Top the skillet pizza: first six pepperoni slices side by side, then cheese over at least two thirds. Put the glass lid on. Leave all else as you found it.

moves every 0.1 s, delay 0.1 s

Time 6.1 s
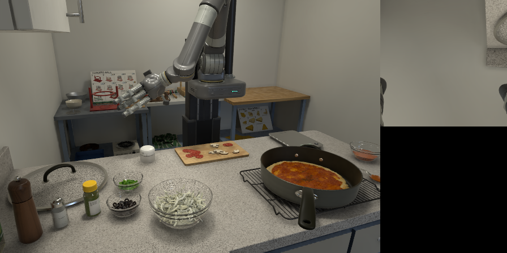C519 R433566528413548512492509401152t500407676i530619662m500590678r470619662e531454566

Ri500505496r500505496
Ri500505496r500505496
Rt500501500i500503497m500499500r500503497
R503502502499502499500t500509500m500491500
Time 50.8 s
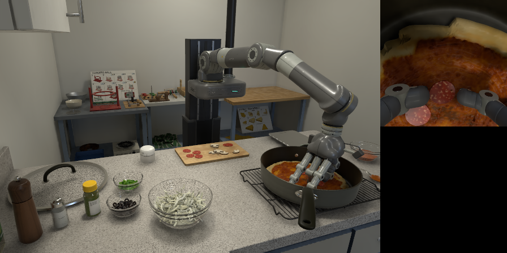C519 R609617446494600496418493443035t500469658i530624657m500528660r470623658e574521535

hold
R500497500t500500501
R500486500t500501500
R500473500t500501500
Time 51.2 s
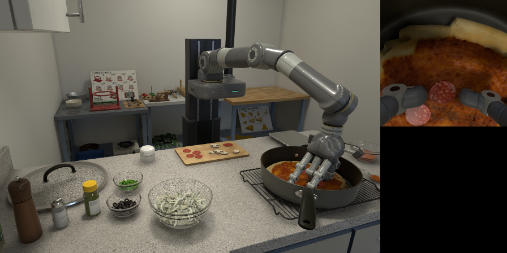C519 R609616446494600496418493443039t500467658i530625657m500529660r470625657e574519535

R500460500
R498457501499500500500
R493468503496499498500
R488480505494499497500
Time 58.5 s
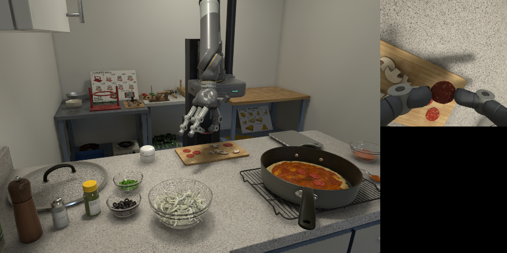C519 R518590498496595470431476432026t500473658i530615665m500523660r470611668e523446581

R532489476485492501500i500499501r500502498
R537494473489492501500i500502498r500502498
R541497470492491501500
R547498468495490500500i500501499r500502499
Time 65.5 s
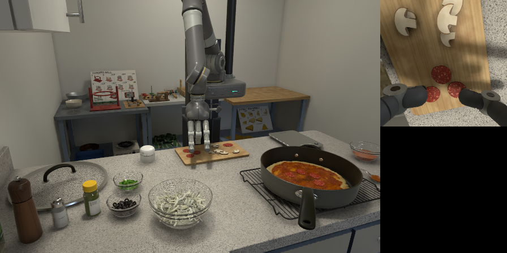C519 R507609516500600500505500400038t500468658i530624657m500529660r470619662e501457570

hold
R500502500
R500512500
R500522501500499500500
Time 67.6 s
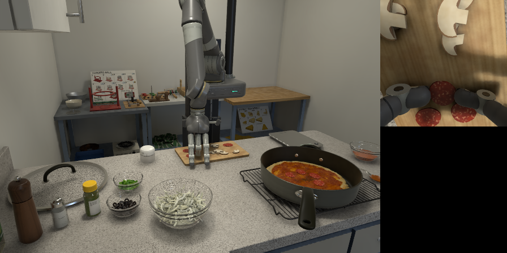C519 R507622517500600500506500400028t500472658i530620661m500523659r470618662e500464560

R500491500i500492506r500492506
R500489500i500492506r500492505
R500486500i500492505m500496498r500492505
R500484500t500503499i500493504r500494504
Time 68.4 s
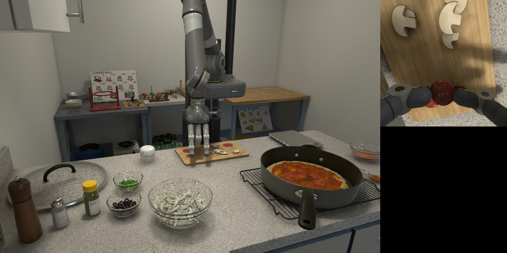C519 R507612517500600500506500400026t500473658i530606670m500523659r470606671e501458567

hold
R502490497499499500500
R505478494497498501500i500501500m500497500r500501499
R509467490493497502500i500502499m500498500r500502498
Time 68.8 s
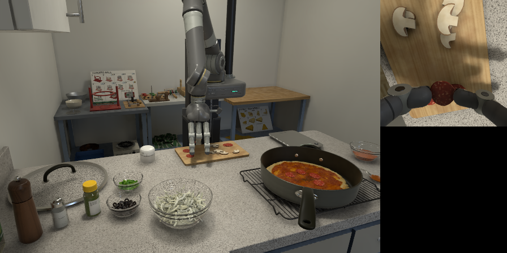C519 R508608515500600499507499400026t500473658i530606670m500522659r470606671e502457569

R512462484488495502500t500501500i500504498r500504498
R515463480484494502500i500504498r500505497
R517469479482494503500t500502500i500504497r500504498
R515479482484496502500i500503498r500503498
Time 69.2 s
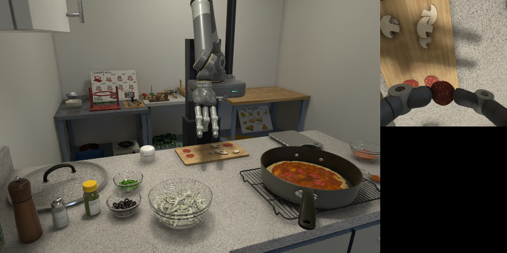C519 R515591507497597475516475404025t500473658i530611668m500522660r470611668e512446585

R511488486487497501500i500503498r500503498
R508492488489497501500
R509492489490497501500
R510494490492497501500i500501499r500502499
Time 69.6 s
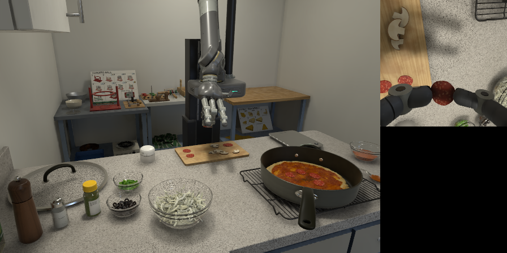C519 R519586501498591458521459411025t500474658i530614666m500522660r470613666e519444588

R510496490494497501500
R509498490495498500500
R508498491495498500500r500503497
R508497491495498501500
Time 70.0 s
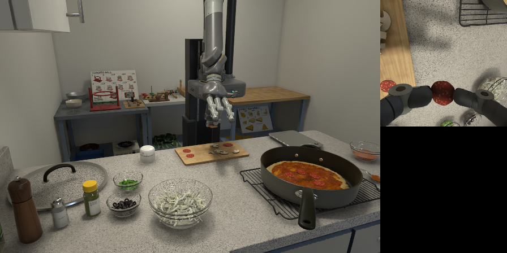C519 R524585496499587450524452416025t500474658i530614665m500522660r470615665e527444587

R509497490495497501500
R509497490496497501500r500499501
R512497485496497500500
R526497472495494500500
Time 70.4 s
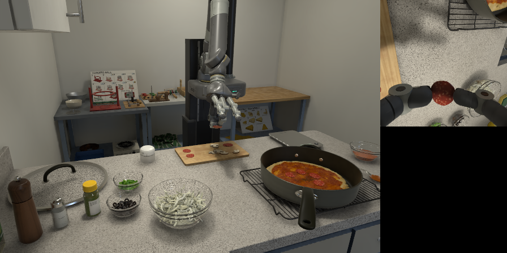C519 R528584492500584445528447420025t500474658i530614665m500522660r470617663e532444586

R540498460495490501500
R547499456496489501500
R548499458497490500500
R549499461498490500500
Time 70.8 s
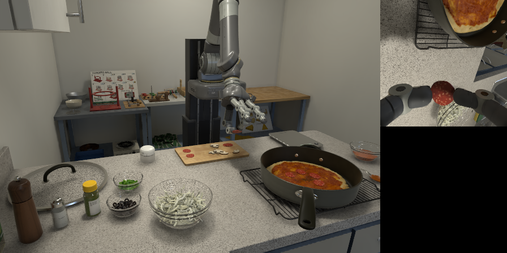C519 R549583473509580441540443429025t500474658i530615665m500522660r470616665e539450575

R546501465500490501500
R535502474504493502500
R523502482507495502500
R518501486507496501500e478513479
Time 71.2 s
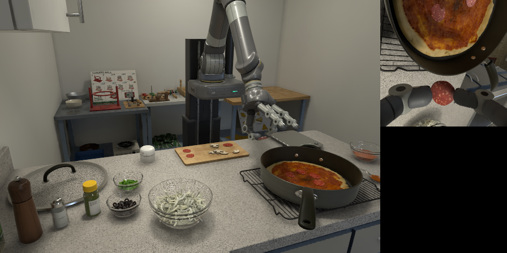C519 R564584462513583445549447431025t500474658i530615665m500522660r470616665e537454567

R519502486507496501500e489514480
R524506484511496502500e497520475
R527509482516495504500e506529468
R527512482518495505500e513536464
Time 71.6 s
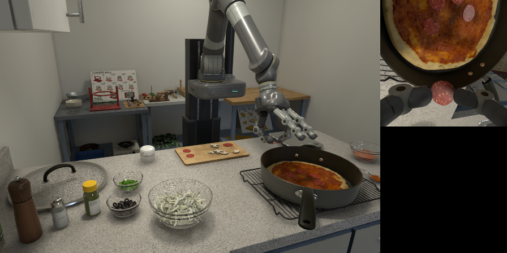C519 R574586456512591460555460427025t500474658i530615665m500522660r470616665e532461557

R526516484518495504500e517541464
R523519486517495504500e520546465
R521525488515495504500e522551467
R518532490512496504500e522552472
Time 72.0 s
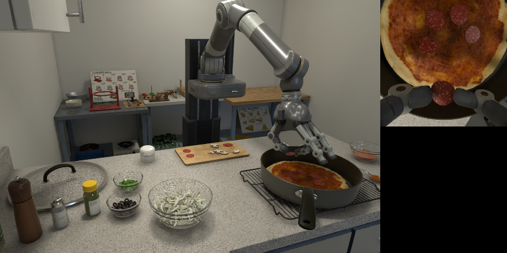C519 R586596449506599490564488424025t500474658i530615665m500522660r470616665e542486537

R511537494
R503538498
R499531500
R499524500
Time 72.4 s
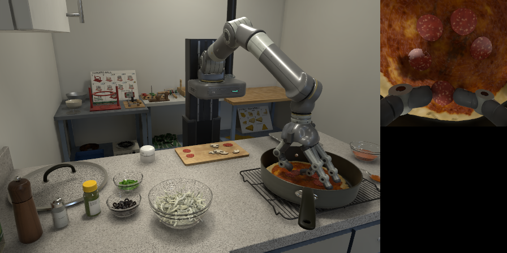C519 R589612448504600495566493425025t500474658i530615665m500522660r470616665e547500531

R500518500500500500500
R500512500
R499505500
hold
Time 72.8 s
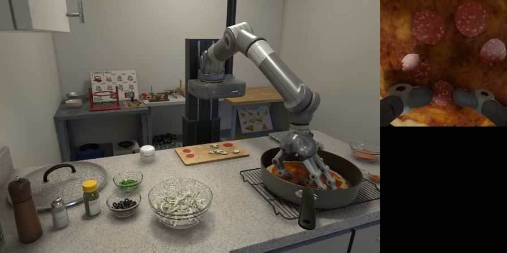C519 R589617448504600495566494425025t500474658i530615665m500522660r470616665e547503530

hold
hold
Ri500501499m500498499r500501499
Rt500499500i500504497m500501500r500503497
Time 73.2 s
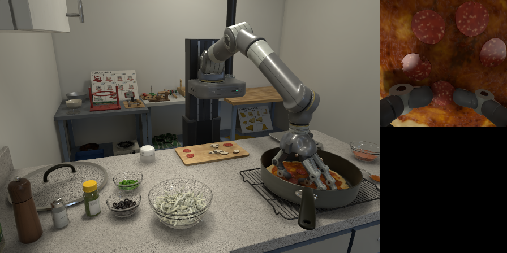C519 R589617448504600495566493425024t500474658i530615665m500522660r470616665e547503530

Rt500496500i500507494m500505500r500507494
Rt500494500i500509493m500507500r500508493
Rm500507500
Rm500504500
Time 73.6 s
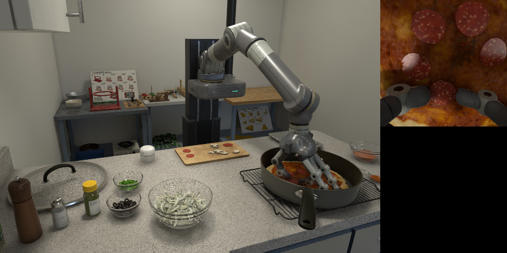C519 R589617448504600495566493425033t500470658i530623658m500527660r470622659e547503530

hold
hold
R500497500
R500488500
R500476500
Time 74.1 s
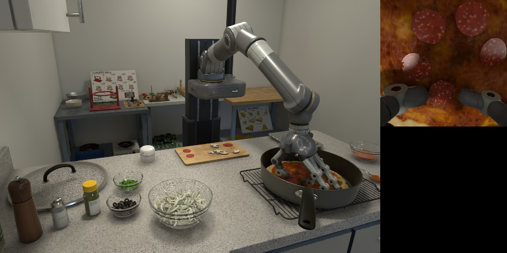C519 R589617448504600495566493425037t500469658i530625657m500529660r470624657e547502530

R500464500
R499458502499500499500
R495458509494499498500
R491462516490499497500
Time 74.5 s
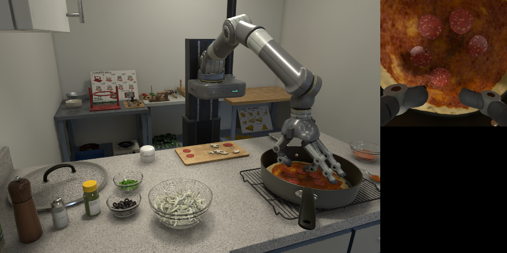C519 R589600448505600492566491425037t500469658i530625657m500529660r470624657e544488536

R489470521487499497500
R489479521485498496500
R489486523484498496500
R485489527483498496500e488463538
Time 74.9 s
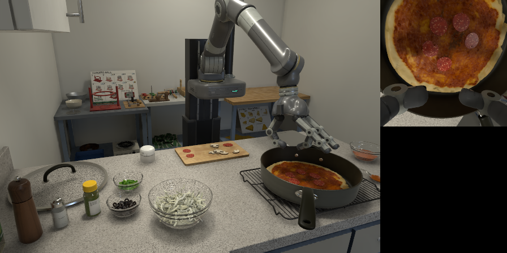C519 R584588457512595471567471431037t500469658i530625657m500530660r470624657e537466552

R484491531483498496500e495467539
R484494534487497497500
R485497534491497499500
R484499534492498501500
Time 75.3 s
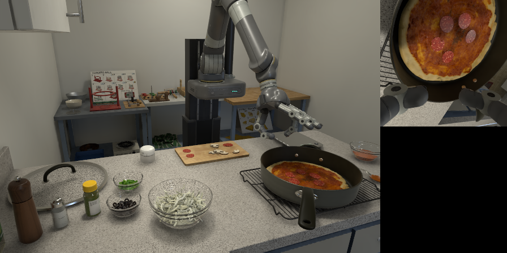C519 R576584470519585451567452442038t500469658i530625657m500530660r470624657e537453568

R481500540495498502500
R477500549500497504500
R473502555503497505500
R474504556506497506500
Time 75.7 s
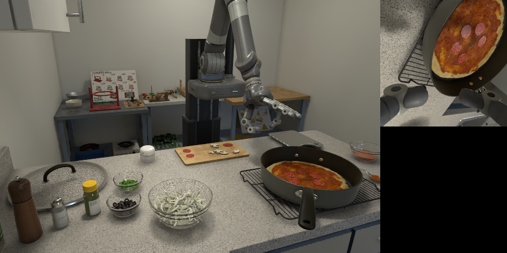C519 R567584490518583447570452448038t500469658i530625657m500530660r470624657e540446584

R482505544507497506500
R490504525507498504500
R494505514507499503500
R494504511507499503500
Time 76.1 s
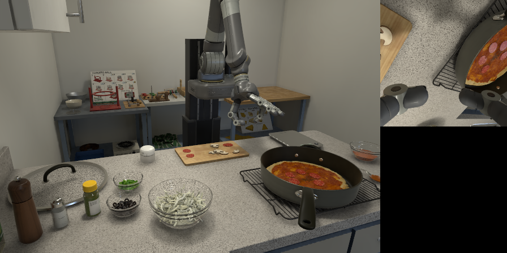C519 R559586506514588455575461447038t500469658i530625657m500530660r470624657e532443590

R495503512506499502500
R496502511506499502500
R496503511506499502500e494500500
R494504514508499502500e496500500
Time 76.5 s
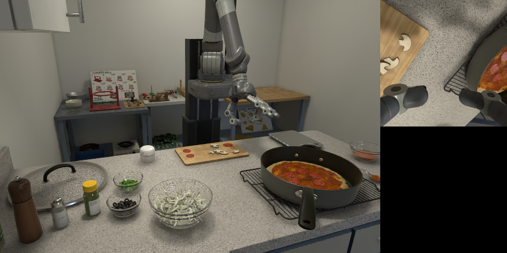C519 R556587511511592463577469445038t500469658i530625657m500530660r470624657e527443591

R491508525514498504500e491501497
R487513534519498506500e488504491
R485520538520497506500e489507483
R486527538517497505500
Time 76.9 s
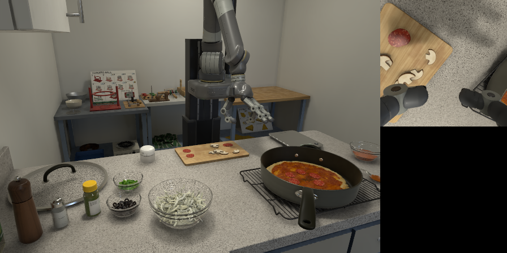C519 R551591524505599484581487442038t500469658i530625657m500530660r470624657e523444587

R488532531511497503500
R491532523506498502500
R494526515503499501500
R497518509501499501500
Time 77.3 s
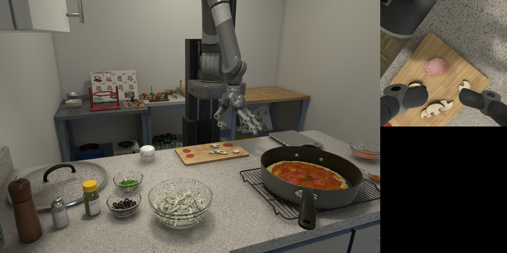C519 R546605537500600499583499445038t500469658i530625657m500530660r470624657e523449576

R499509504
hold
hold
hold
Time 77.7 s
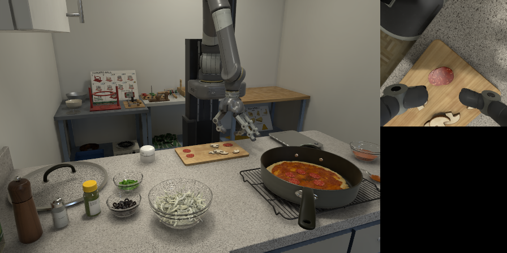C519 R545609538500600500584500445038t500469658i530625657m500530660r470624657e524450574

hold
R501507500500497500500
R501514500500493500500
R501518499500491500500
R501519500500491500500
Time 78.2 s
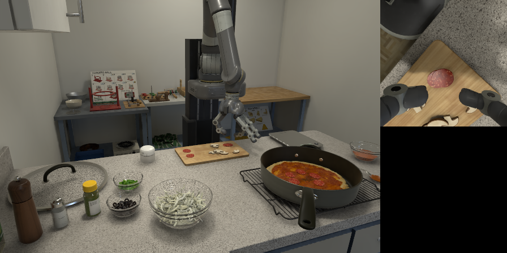C519 R546613538500600500587500451038t500469658i530625657m500530660r470624657e525453568

R501517500500492500500
R501514500500494500500
R501512500500497500500
R500510500
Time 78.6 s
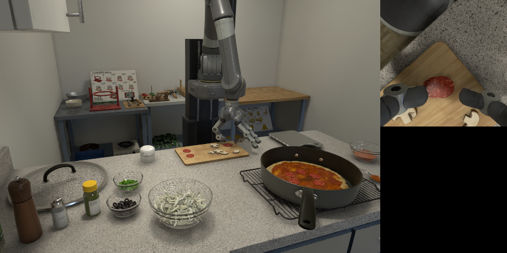C519 R546620538500600500592500461038t500469658i530625657m500530660r470624657e528457562

R500506500
hold
hold
hold
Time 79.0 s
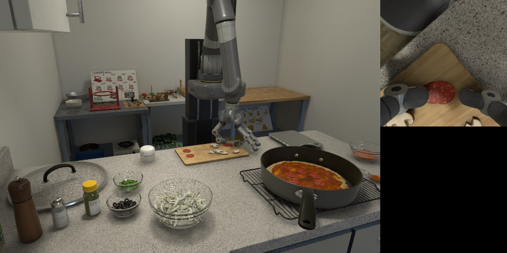C519 R546622538500600500592500461037t500469657i530625657m500530660r470624657e529458560

Rt500506501m500495500
hold
Rm500495500
Rm500495500
Rt500501501m500495500
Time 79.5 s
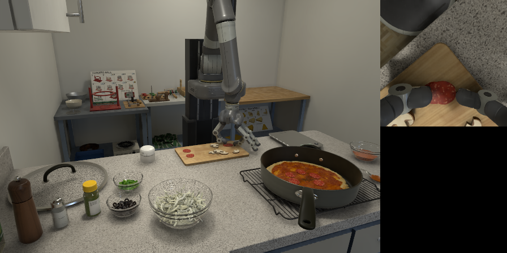C519 R546622538500600500592500461026t500475657i530625657m500525660r470624657e529458561

Rt500496501m500499500
Rt500498500i500498502m500497498r500499502
Rt500499500i500494505m500497498r500495505
R500499500t500501500i500493506m500496498r500493506
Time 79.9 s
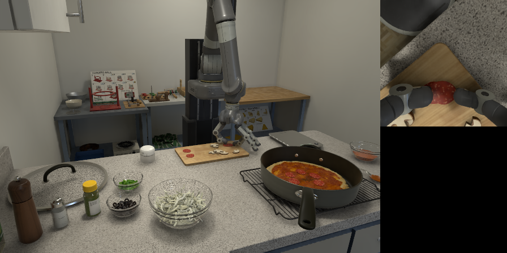C519 R546622538500600500592500461025t500474657i530624658m500522660r470624657e529458561

R500496500i500493506r500493506
R500493500t500502500i500492506m500497499r500493505
R500490500i500495504m500498500r500493505
R500487500t500503501i500509492m500499502r500508493
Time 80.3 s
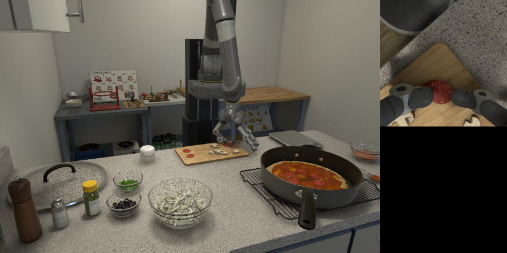C519 R546620538500600500592500461020t500475657i530614666m500519658r470615665e527456563

R500484500t500504501i500511491m500497502
R500484500t500505501m500497501
R500485500t500505500m500495500
R500491500t500504500m500495500
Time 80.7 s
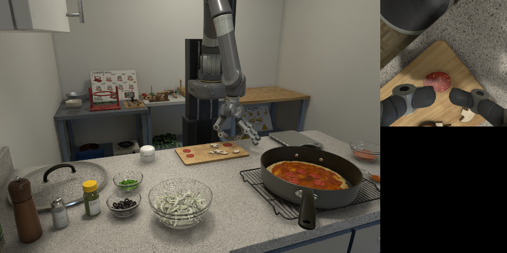C519 R546613538500600500592500461013t500479658i530624657m500516660r470624658e524452570

Rt500504500m500495500
Rt500504500m500495500
R500500500t500504500m500495500
Rt500504500m500496500
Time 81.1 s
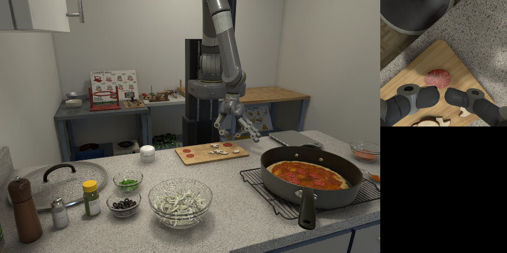C519 R546612538500600500592500461004t500483658i530625657m500511660r470624657e523452570

R497500498t500495500m500509500
R488499492500501500500t500486501m500519500
R477498486500502500500t500483500m500520500
R467498480500502500500
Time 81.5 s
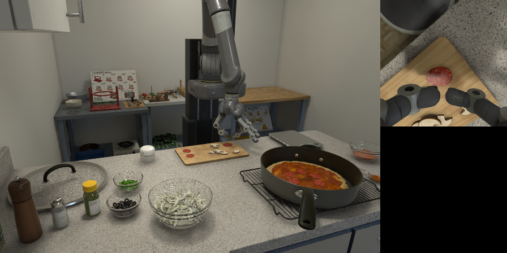C519 R544611536500600500592500460012t500481659i530625657m500516660r470624657e521452570

R461498476500502500500t500493499
R458497474500503500500
R457497474500503500500
R457497474500503500500
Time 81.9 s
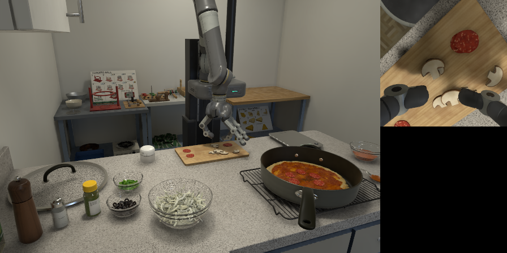C519 R528610526500600500590500457037t500469658i530625657m500529660r470624657e510454569

R457497474500503501500
R459498475500503501500
R464498478499503501500
R472498483
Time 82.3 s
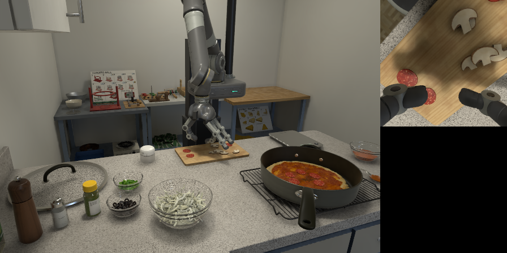C519 R509609514500600501588500453038t500468658i530625657m500529660r470624657e500458568

R482498488
R492499494500501500500
R498500498
hold
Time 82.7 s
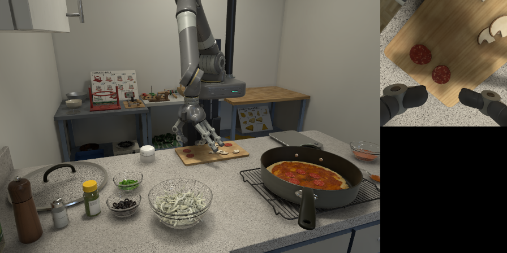C519 R500609508500600500587500451038t500468658i530625657m500529660r470624657e495461567

hold
R500511501
R500523502
R499526501
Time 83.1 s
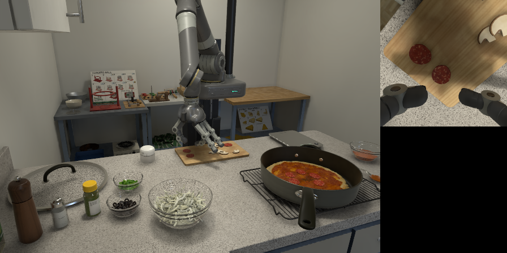C519 R500610508500600500587500451038t500468658i530625657m500529660r470624657e495462566

R499523501
R500519501
R501513501
R500507500
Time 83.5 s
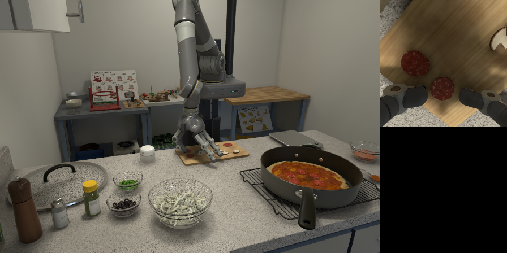C519 R500622509500600500587500451038t500468658i530625657m500529660r470624657e494468559

hold
hold
Rt500506500m500496500
Rt500507500m500495500
